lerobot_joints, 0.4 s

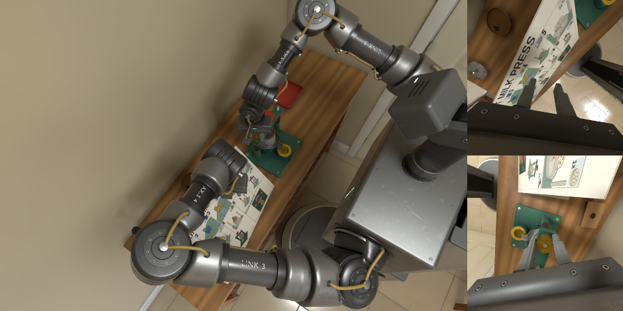R joints 114 0 -124 101 -53 18 -108, 486 -34 1059, 0 0 -100, 88 47 0, 29. L joints 119 30 -111 128 -70 16 -57, 425 200 1131, 0 0 -100, -89 -45 0, 35. Torso joints 840. Base. Camera 191 359 1993, 32 -28 -91, -82 -56 -11
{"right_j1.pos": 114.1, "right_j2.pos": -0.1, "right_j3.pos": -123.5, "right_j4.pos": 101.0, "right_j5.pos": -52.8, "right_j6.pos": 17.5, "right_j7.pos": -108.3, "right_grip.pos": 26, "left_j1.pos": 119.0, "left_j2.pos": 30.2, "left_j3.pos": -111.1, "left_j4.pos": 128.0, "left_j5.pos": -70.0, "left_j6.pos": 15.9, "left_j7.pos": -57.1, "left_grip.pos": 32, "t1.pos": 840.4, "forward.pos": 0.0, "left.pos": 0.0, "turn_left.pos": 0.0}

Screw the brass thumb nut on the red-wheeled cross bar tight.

{"right_j1.pos": 109.8, "right_j2.pos": 2.1, "right_j3.pos": -116.4, "right_j4.pos": 100.3, "right_j5.pos": -61.6, "right_j6.pos": 14.8, "right_j7.pos": -58.8, "right_grip.pos": 21, "left_j1.pos": 119.1, "left_j2.pos": 30.1, "left_j3.pos": -111.0, "left_j4.pos": 128.2, "left_j5.pos": -70.0, "left_j6.pos": 15.9, "left_j7.pos": -56.8, "left_grip.pos": 32, "t1.pos": 840.4, "forward.pos": -0.1, "left.pos": 0.0, "turn_left.pos": 0.0}
